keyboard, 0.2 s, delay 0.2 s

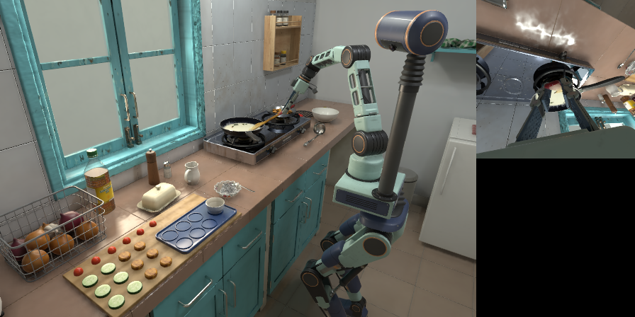R 264 482 1686, -47 88 2, -4 0 -100, 25. Base. Camera 750, 0 42 91, 100 0 0

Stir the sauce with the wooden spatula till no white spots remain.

> a11 w36 x24
